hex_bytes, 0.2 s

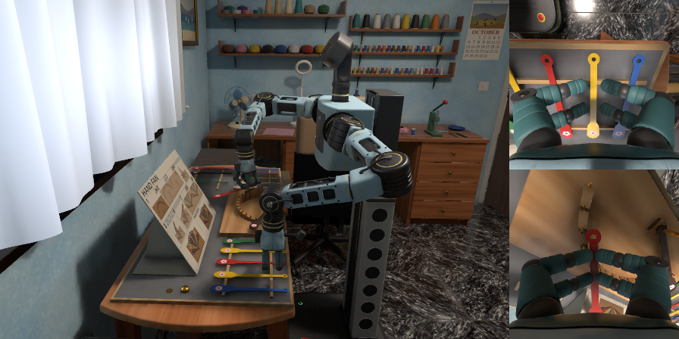R -26 578 1422, 5 100 -7, 61 -8 -79, 1, tips 19 -9 108, 19 9 108, -19 10 108, -19 -9 108. L 54 618 915, 0 100 0, -3 0 -100, 14, tips 19 15 109, 19 -15 109, -19 -15 109, -19 15 109. Base. Camera 662, 0 32 95, 100 -1 0

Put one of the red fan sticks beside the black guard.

7BAA4E8067C682F642FFF800800800800800800800800800800800800800804802800800800DF7800800800800800800800800800800800800800800800
